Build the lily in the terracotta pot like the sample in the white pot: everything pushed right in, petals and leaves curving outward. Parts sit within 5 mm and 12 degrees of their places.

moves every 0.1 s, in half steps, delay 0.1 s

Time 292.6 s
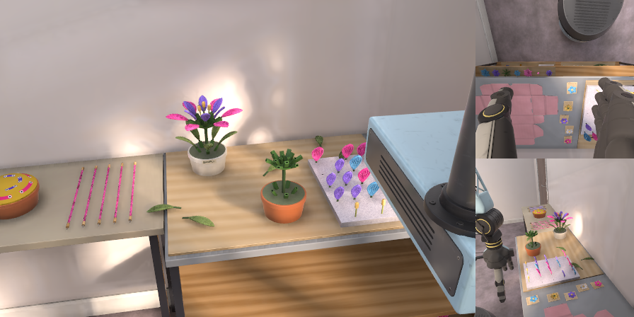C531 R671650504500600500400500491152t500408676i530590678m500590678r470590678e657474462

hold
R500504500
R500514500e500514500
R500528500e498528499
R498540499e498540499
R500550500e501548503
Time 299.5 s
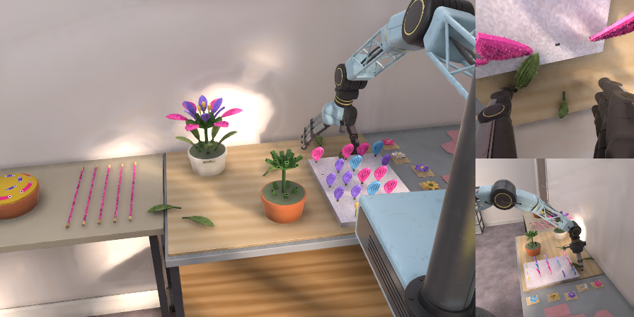C531 R571707615487597522401485507152t500408676i530590678m500590678r470590678e602576507

R490498509
R487498510
R482500512
R476502514
R473500516
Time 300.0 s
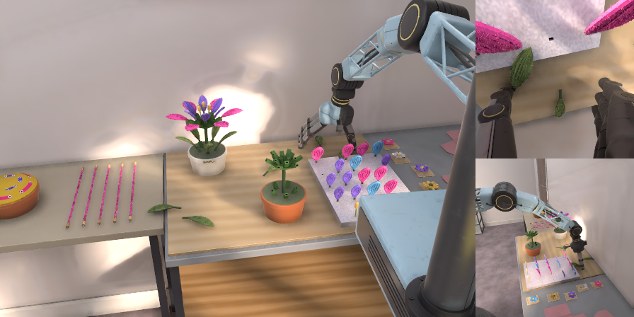C531 R569707617487597522401485507152t500408676i530590678m500590678r470590678e600579507

R473500516
R473502512
R474500510
R477498507
R481500504
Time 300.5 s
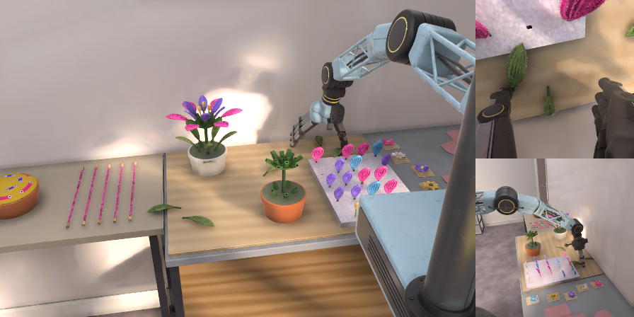C531 R561707621487597522401485507152t500407676i530590678m500590678r470590678e594586507

R488502501
hold
R504498500
R509496500
R506492501
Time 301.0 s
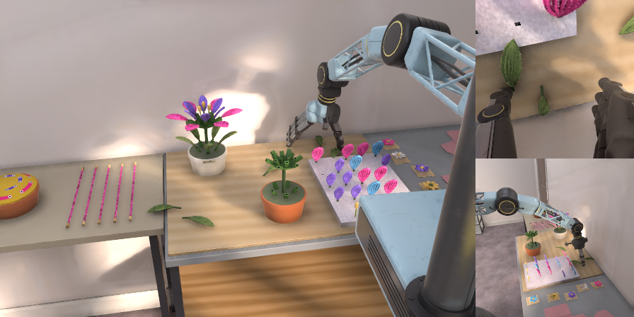C531 R559707622487597522401485507152t500407676i530590678m500590678r470590678e592587507

R502486501
R500474500
R501466498
R500464500
R500472500
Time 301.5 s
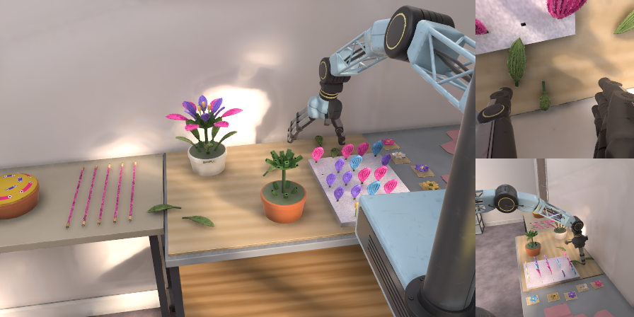C531 R560703622487597522401485507152t500407676i530590678m500590678r470590678e593582507

R500486500
hold
hold
hold
R498480499497508503500
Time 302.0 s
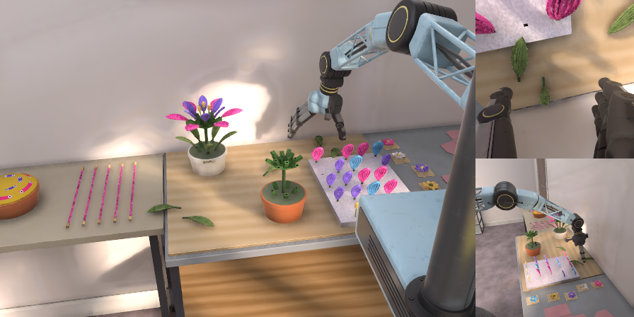C531 R560699622487597522401485507152t500407676i530590678m500590678r470590678e594579507

R495462496491518505500
R492446494481534509500
R486446487472548514500
R477446483468558514500
R474450475465564511500
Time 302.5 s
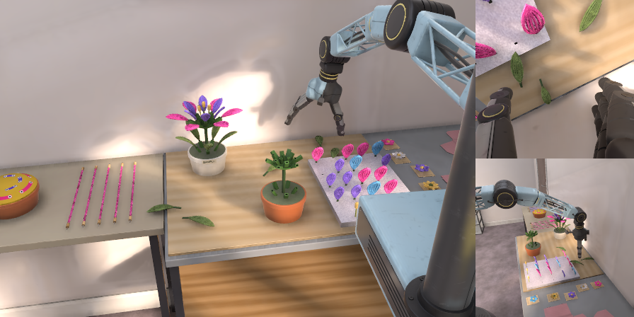C531 R558688620484598512409480537152t500407676i530590678m500590678r470590678e592578507

R467460470467568505500
R465468469469570501500
R461474465473572497500
R462482463476572494500
R459490460482572492500
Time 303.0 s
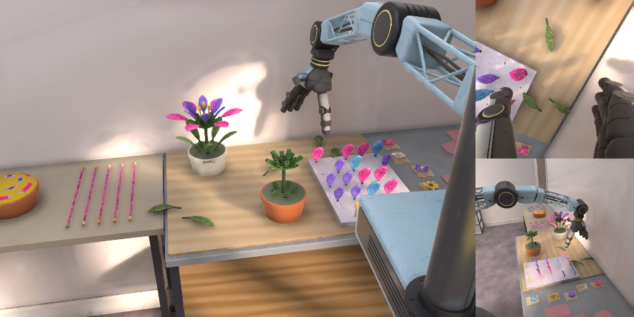C531 R549679611483599496450495587152t500407676i530590678m500590678r470590678e585580506

R459498460485572489500
R459504460489574484500
R459512460495574482500
R461522461501572483500
R462530463506572481500
